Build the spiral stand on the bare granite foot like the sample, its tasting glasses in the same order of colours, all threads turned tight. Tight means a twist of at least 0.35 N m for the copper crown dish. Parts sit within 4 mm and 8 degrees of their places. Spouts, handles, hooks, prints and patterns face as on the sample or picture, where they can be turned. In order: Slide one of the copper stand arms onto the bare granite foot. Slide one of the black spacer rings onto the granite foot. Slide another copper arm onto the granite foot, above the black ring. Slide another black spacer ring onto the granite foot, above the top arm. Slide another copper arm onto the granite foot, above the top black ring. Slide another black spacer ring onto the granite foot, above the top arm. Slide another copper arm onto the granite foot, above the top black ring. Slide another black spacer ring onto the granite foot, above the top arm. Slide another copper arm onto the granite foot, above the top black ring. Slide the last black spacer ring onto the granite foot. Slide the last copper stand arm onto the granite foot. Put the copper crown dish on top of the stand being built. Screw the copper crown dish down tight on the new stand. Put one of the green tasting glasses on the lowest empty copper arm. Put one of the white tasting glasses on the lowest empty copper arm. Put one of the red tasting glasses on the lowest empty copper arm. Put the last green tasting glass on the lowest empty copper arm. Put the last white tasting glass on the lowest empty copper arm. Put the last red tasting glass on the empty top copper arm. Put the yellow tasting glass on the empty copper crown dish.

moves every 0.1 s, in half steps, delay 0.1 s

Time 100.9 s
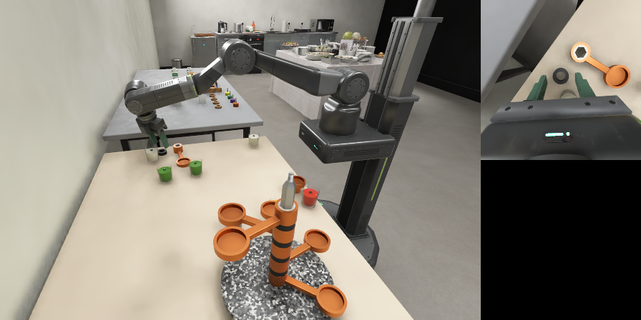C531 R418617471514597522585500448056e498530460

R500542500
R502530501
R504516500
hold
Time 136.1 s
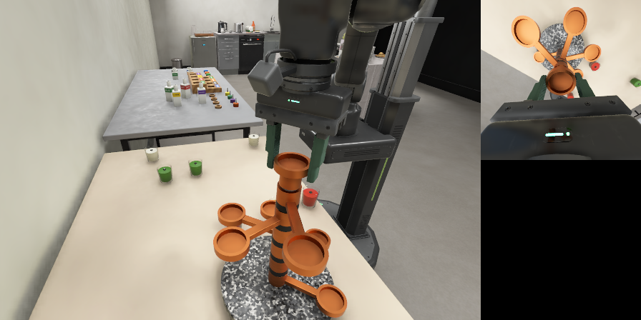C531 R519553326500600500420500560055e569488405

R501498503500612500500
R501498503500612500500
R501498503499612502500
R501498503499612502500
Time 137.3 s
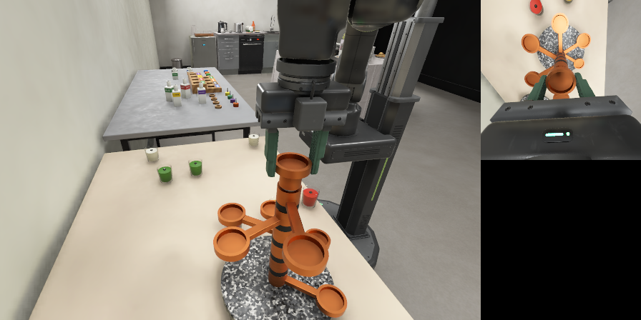C531 R520553326500600500600500501055e569488405

R502498501500614500500
R502498501500612500500
R501498503500612500500
R501498503500612500500
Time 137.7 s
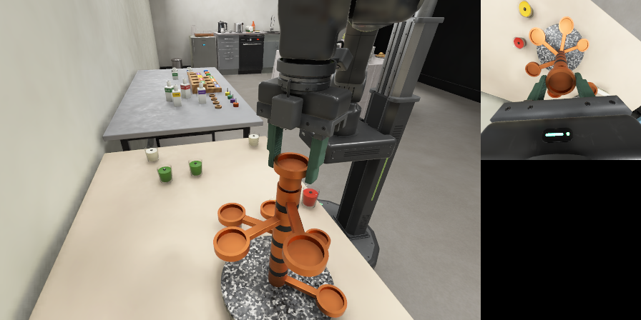C531 R520553326500600500567500426055e569488405

R501498503500612500500
R501498503500614500500
R501498503500614500500
R501498503500612500500
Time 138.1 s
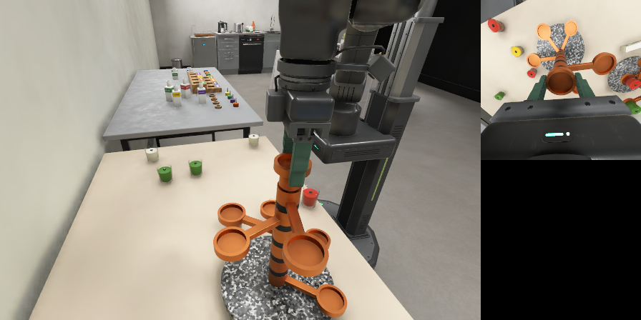C531 R520553326500600500490500401055e569487405

R501498503500612500500
R501498503500612500500
R501498503500614500500
R501498503500614500500
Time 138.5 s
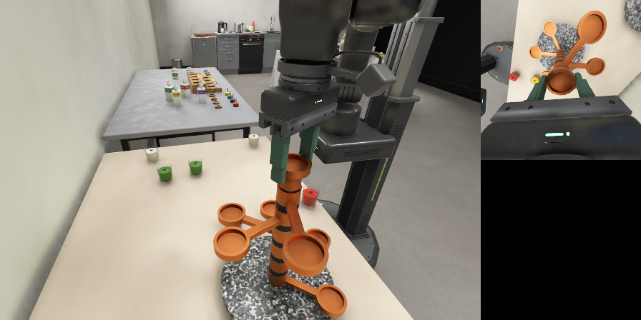C531 R520553326500600500419500441055e569487405

R501498503500612500500
R501498503500604500510
R501498503500566500500
R501498503500524500500
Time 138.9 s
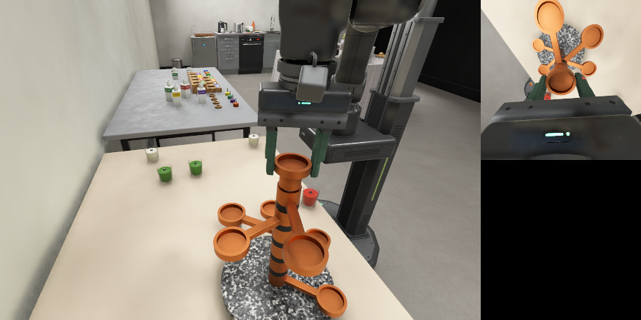C531 R520553326500600500401500514056e569488405

hold
R504500502500492500500
R504498502500454500500
R501498503500412500500
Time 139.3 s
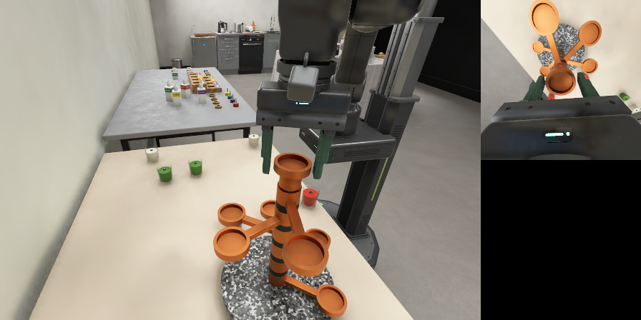C531 R520554326500600500401500512065e569488405

R501498503498392499500
R501498503498388499500
R503498504500386500500
R503498504500386500500
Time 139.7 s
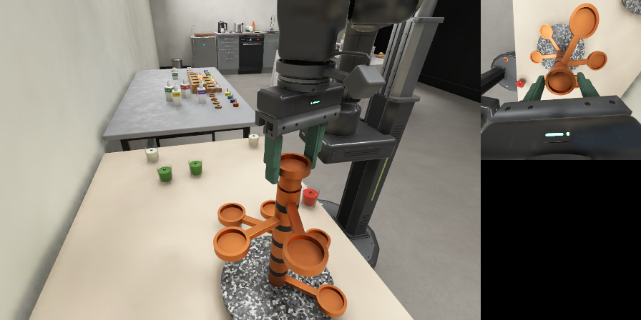C531 R519553326500600500421500438065e569488405

R502498501500388500500
R501498503500388500500
R501498503500388500500
R503498504500388500500
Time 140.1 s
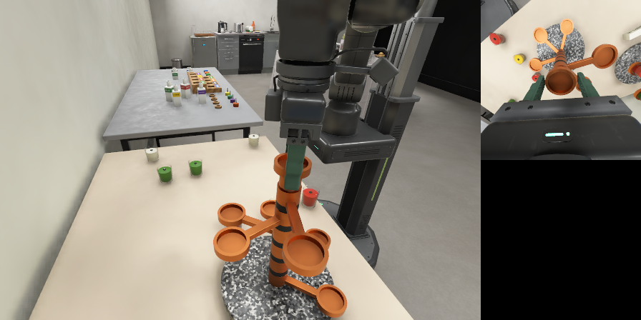C531 R519554326500600500494500400065e569488405

R503498504500388500500
R501498503500386500500
R502498501500386500500
R502498501500388500500
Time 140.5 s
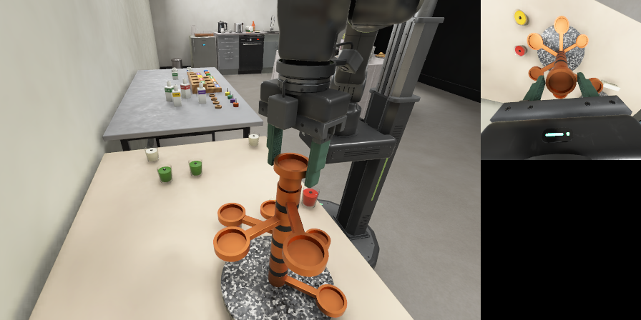C531 R519554326500600500570500429065e569488405

R503498504500388500500
R501498503500388500500
R501496503500388500500
R501498503500388500500
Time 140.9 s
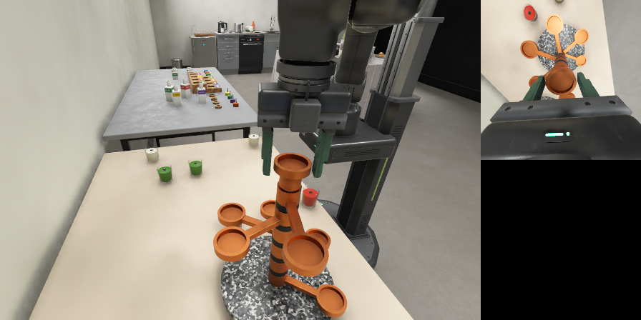C531 R519554326500600501600500504065e569488405

R503498504498388499500
R503498504498388499500
R501496503499386502500
R502498501499386502500
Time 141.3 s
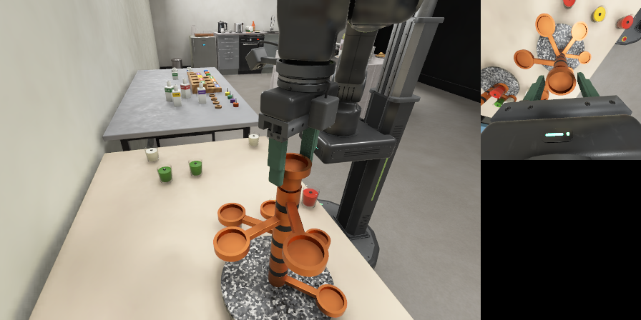C531 R519554326500600500564500577065e569488405

R502498501500388500500
R501498503500388500500
R501498503500388500500
R503498504500388500500
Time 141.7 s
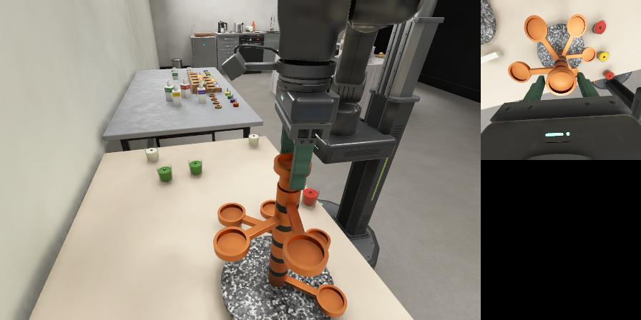C531 R519553326500600500486500599065e569488405

R504498502500388500500
R502498501500394500500
R501498503500434500500
R501498503500476500500
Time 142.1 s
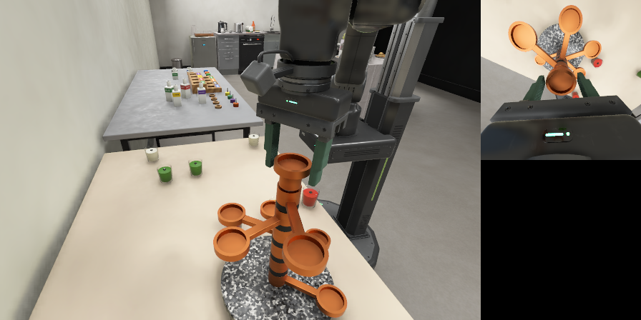C531 R519554326500600500420500560065e569488405

hold
R503498504498500499476
hold
hold
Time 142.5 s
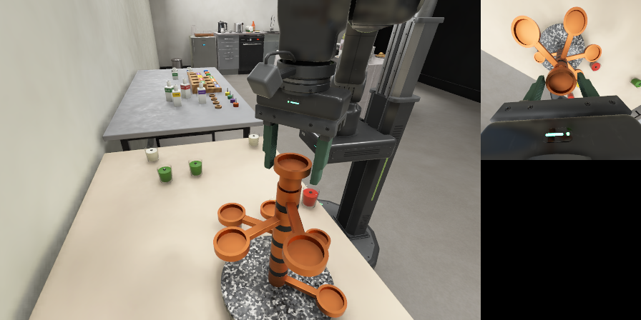C531 R520554326501600500418500557065e569488405

hold
hold
hold
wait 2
R501498503499546502500
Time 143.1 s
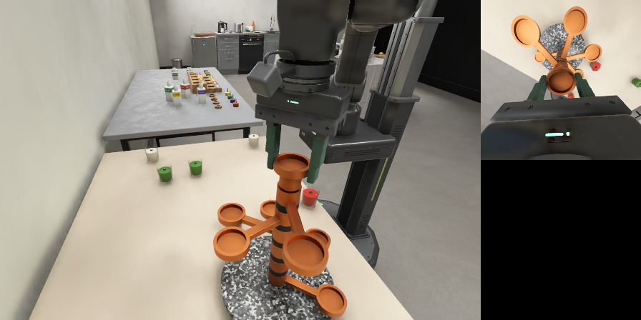C531 R520553326501600500418501557055e569488405

R501498503501594503500
R501498503502612501500
R501498503502612501500
R501498503502612501500
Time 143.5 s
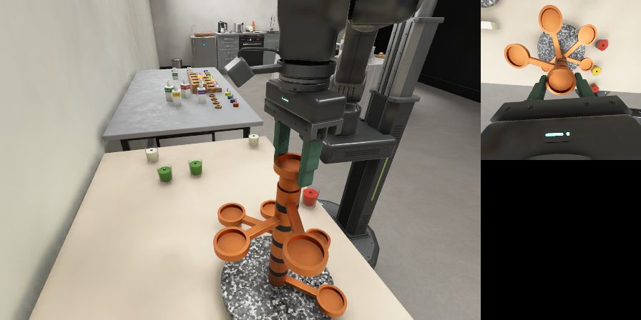C531 R520554326500600500469501595055e569487405

R501498503502612501500
R501498503502612501500
R501498503502612501500
R501498503502614501500
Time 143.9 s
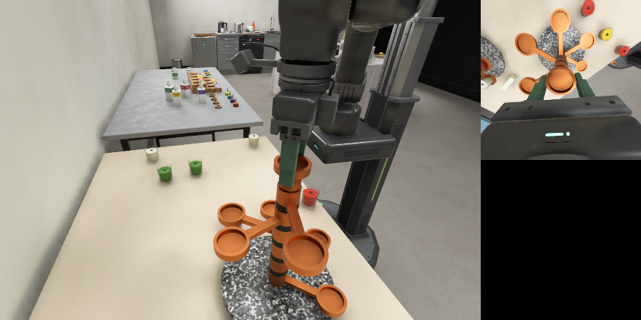C531 R520554326500600499549500587055e569487405

R501498503500614500500
R501498503501612498500
R501498503501612498500
R501498503501612498500
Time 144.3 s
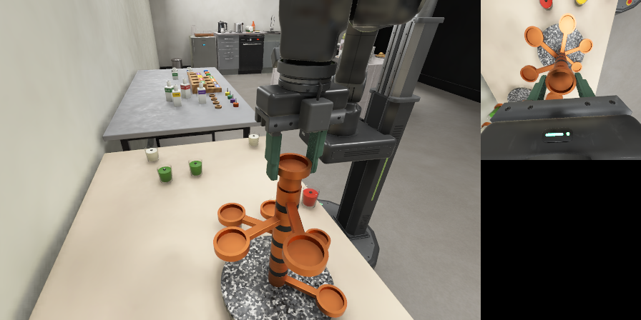C531 R520554326500600500598500521055e569487405

R501498503501614498500
R501498503501614498500
R501498503500612500500
R501498503498612499500
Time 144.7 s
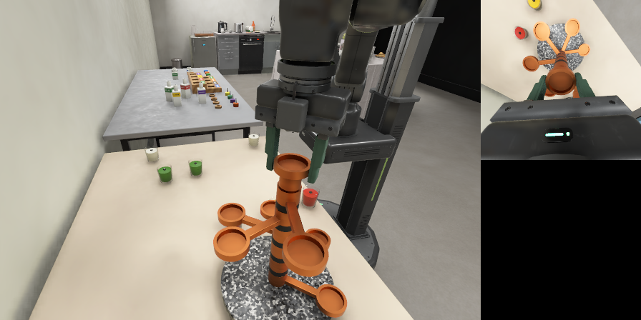C531 R519554326500600500581501441055e569488405

R501498503498612499500
R501498503498612499500
R501498503498614499500
R502498501498614499500
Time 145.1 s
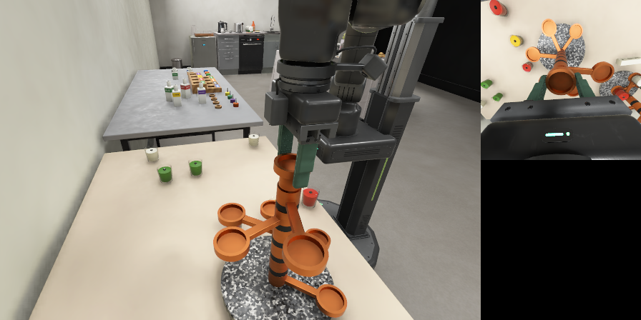C531 R519554326500600501511501401055e569488405

R502498501498612499500
R502498501498612499500
R502498501499612502500
R502498501499612502500
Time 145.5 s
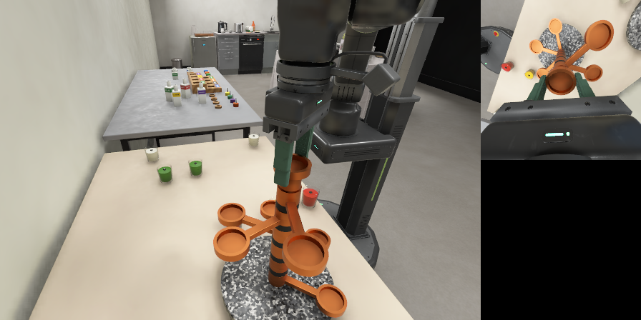C531 R519554326500600501433501425055e569488405

R502498501499614502500
R501498503499614502500
R501498503499604502510
R501498503499566502500
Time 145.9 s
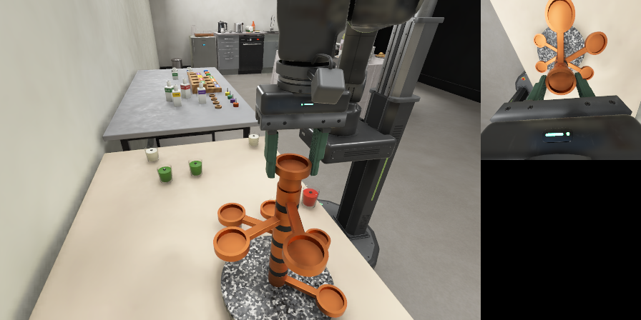C531 R520554326501600500400501499055e569488405

hold
R502498501499504502500
hold
R501498503
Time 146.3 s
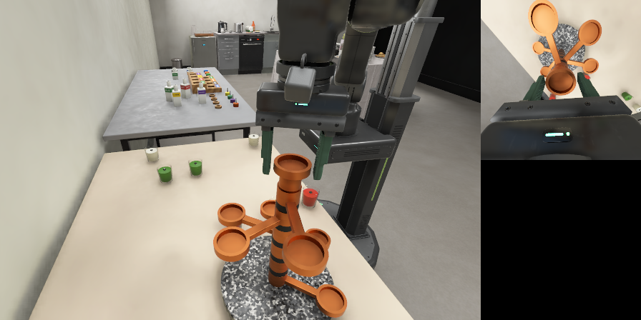C531 R520554326500600500402500519065e569488405

R501498503500492500500
R501498503500454500500
R501498503500412500500
R503498504500392500500
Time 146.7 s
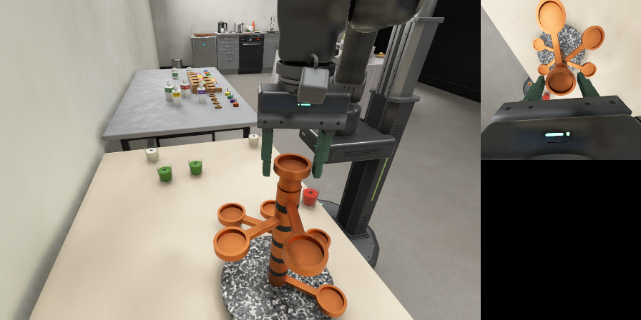C531 R519554326500600500400500496065e569488405

R503498504500388500500
R504498502500386500500
R502498501500386500500
R501498503500388500500
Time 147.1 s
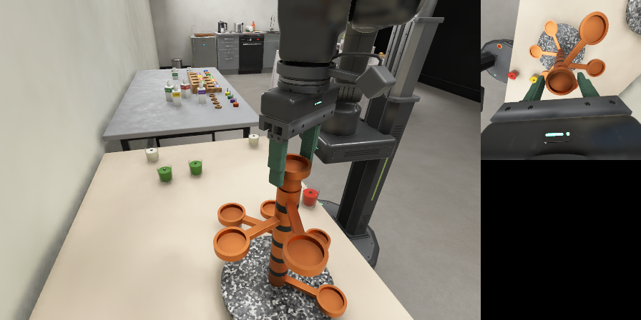C531 R520554326500600500436500423065e569488405

R501498503500388500500
R501498503500388500500
R501498503500388500500
R503498504500386500500
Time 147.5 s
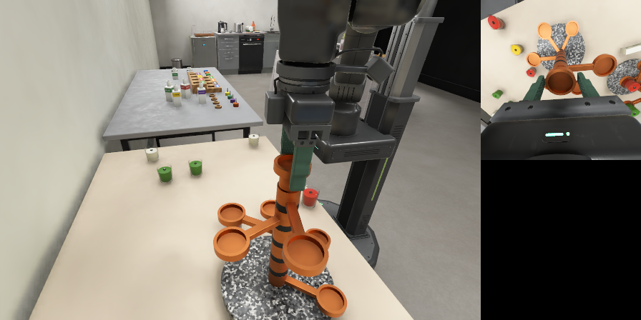C531 R519554326500600500514500401065e569488405

R503498504500386500500
R502498501500388500500
R502498501500388500500
R501498503500388500500
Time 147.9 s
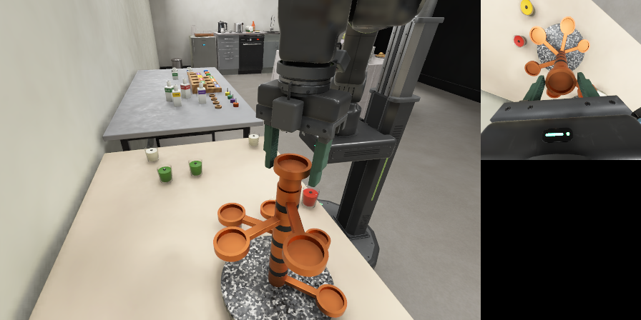C531 R519554326500600500583500444065e569488405

R503496504500388500500
R503496504500388500500
R501498503500388500500
R501498503500386500500
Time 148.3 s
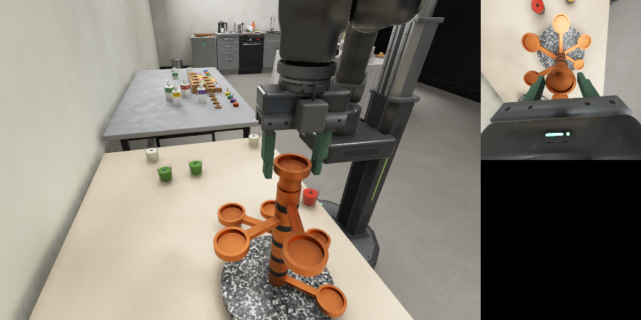C531 R520554326500600500597500524065e569488405

R501498503500386500500
R503498504500388500500
R502498501500388500500
R502498501500388500500
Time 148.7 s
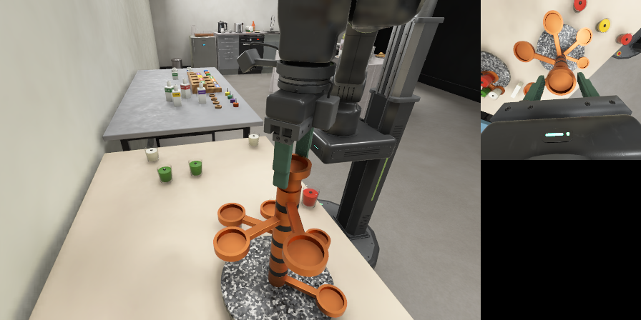C531 R519554326500600500547500588065e569488405

R501498503500388500500
R503498504500388500500
R503498504498388499500
R502498501498386499500
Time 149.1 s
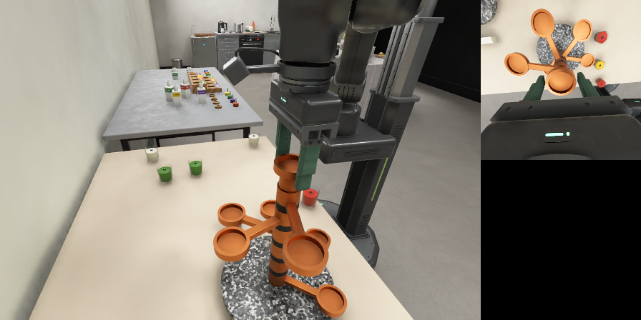C531 R520554326500600501466500594065e569488405

R501498503500394500500
R501498503500434500500
R501498503500476500500
hold
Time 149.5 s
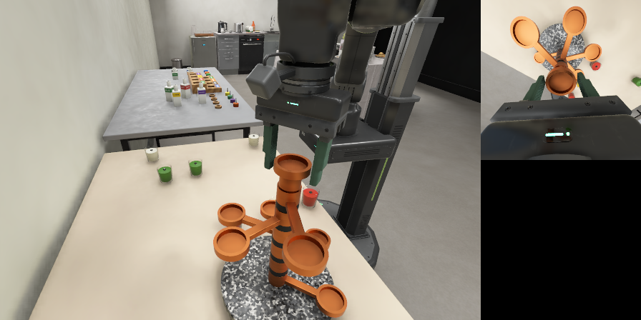C531 R519554326500600500418500557065e569488405

R503498504499500502476
hold
hold
R502498501
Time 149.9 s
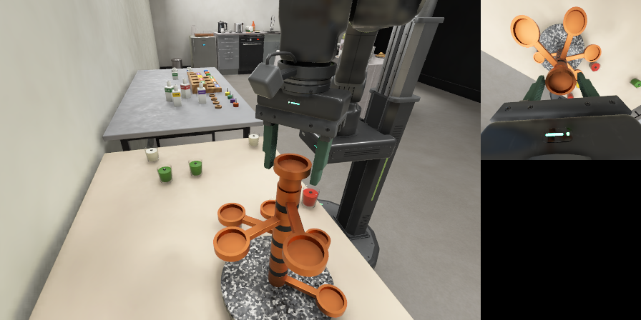C531 R520554326500600500418500557065e569487405

hold
hold
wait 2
R502498501500548500500
R502498501500594500500
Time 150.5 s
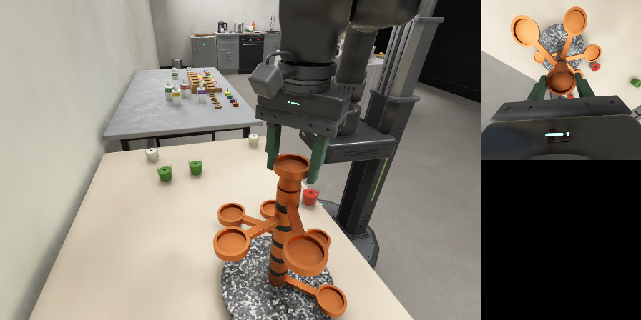C531 R520554326500600500420500560055e569487405

R501498503500612500500
R501498503500614500500
R501498503500614500500
R501498503500612500500
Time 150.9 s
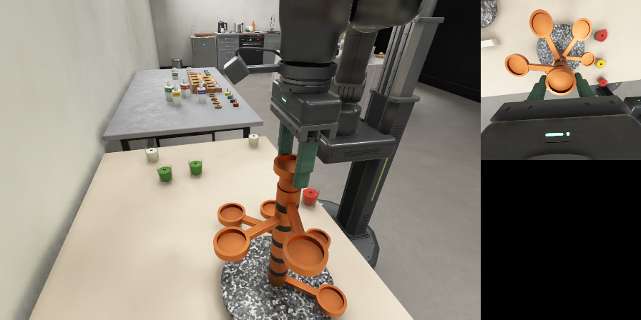C531 R520554326500600500490500599055e569488405

R501498503500612500500
R501498503500612500500
R501498503500612500500
R501498503500614500500
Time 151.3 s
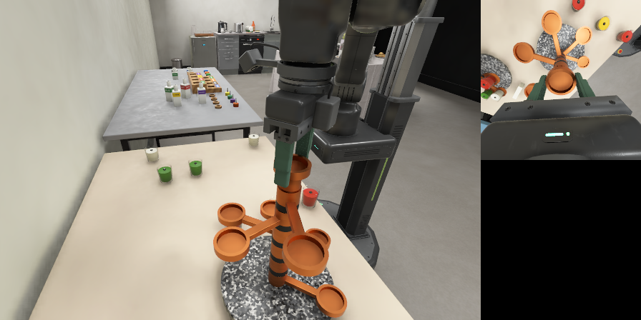C531 R520554326500600500566500575055e569488405

R501498503499614502500
R501498503499612502500
R501498503499612502500
R501498503499612502500
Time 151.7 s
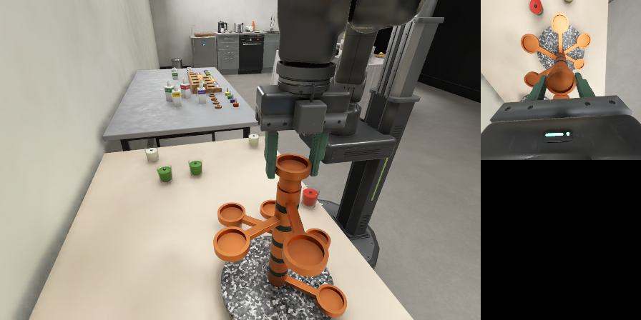C531 R520554326500600500600500501055e569488405

R501498503500614500500
R501498503500614500500
R501498503500612500500
R501498503500612500500
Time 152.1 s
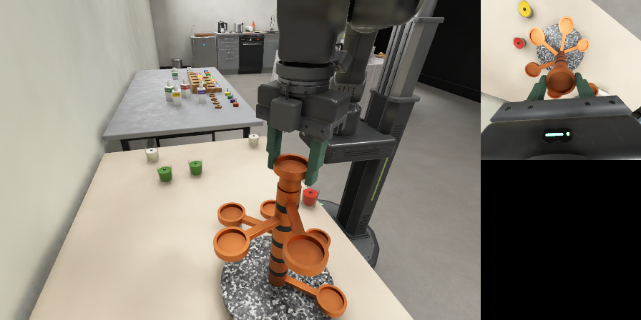C531 R519554326501600500567500426055e569488405

R501498503500612500500
R501498503500614500500
R501498503500614500500
R502498501500612500500
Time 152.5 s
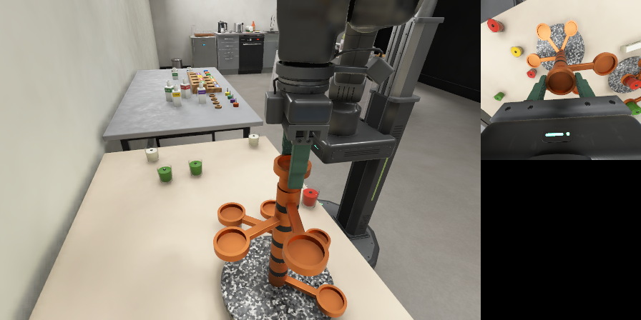C531 R519554326500600500490500401055e569488405

R502498501500612500500
R502498501500612500500
R502498501500612500500
R502498501500614500500
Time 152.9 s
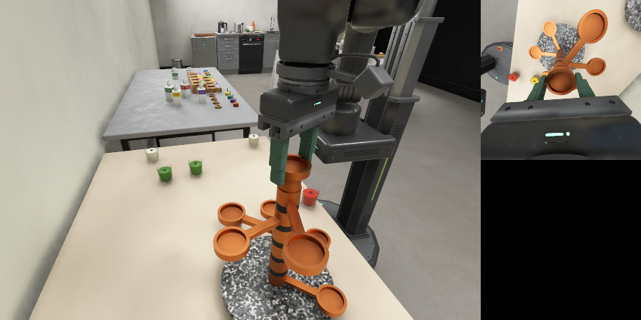C531 R519554326500600500419500441055e569488405

R502498501500614500500
R502498501500604500510
R502498501500566500500
hold
